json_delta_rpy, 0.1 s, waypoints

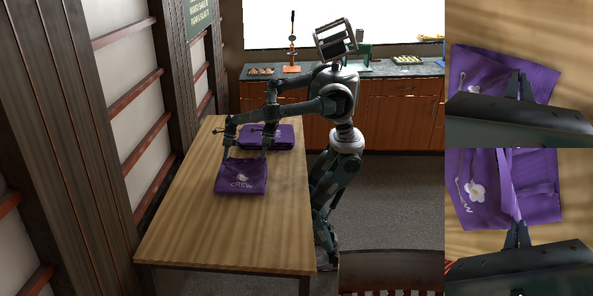R 402 216 877, 22 31 -93, 4 -95 -31, 4. L 609 223 873, 21 32 -92, 3 -95 -32, 6. Base. Camera 287 1871 1811, 18 -87 -46, -98 -16 -7

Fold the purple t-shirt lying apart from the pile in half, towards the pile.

{"right": {"position": {"x": -0.9, "y": -25.5, "z": -15.0}, "rotation": {"roll": 3.0, "pitch": 0.2, "yaw": 0.5}, "grip": 0.00}, "left": {"position": {"x": -0.9, "y": -25.5, "z": -10.0}, "rotation": {"roll": -1.8, "pitch": -0.1, "yaw": -0.5}, "grip": 0.05}, "base": {"forward": 0.0, "left": -0.2, "turn_left": 0.0}}
